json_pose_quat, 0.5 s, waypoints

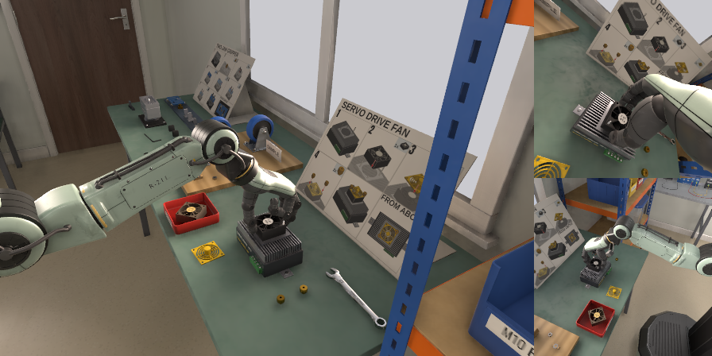R 625 -50 86, -1 -1 -100, 98 -21 -1, 55, tips 20 17 149, 31 90 150, 8 91 150, -13 52 68. Camera 185 -560 592, 56 66 -50, 76 -65 0
{"arm": {"position": [0.625, -0.050, 0.086], "rotation": [0.001, -0.778, -0.628, 0.008], "gripper": 0.055, "thumb": [0.020, 0.017, 0.149], "index": [0.031, 0.090, 0.150], "middle": [0.008, 0.091, 0.150], "ring": [-0.013, 0.052, 0.068]}}

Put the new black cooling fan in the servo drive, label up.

{"arm": {"position": [0.625, -0.050, 0.088], "rotation": [0.001, -0.778, -0.628, 0.007], "gripper": 0.068, "thumb": [0.020, 0.009, 0.149], "index": [0.031, 0.099, 0.150], "middle": [0.008, 0.100, 0.150], "ring": [-0.013, 0.051, 0.071]}}
